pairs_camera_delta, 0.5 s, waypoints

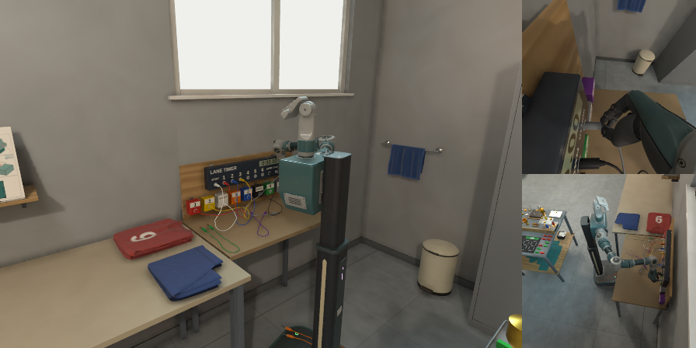R 135 -13 2114, -36 77 52, 91 16 38, 2, tips 14 35 124, 24 53 126, 6 52 125, -10 41 63, -21 40 57. Base. Camera 1556, 0 -96 -26

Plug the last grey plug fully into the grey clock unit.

position x=+3 y=-9 z=-6 rotation rx=+0.1 ry=-0.2 rz=+0.1 grip=+27 thumb thumb_x=+1 thumb_y=-11 thumb_z=+0 index index_x=+0 index_y=+16 index_z=+0 middle middle_x=+0 middle_y=+16 middle_z=+0 ring ring_x=+0 ring_y=-1 ring_z=+3 little little_x=+0 little_y=+0 little_z=+1 | base forward=+0 left=+0 turn_left=+0.0
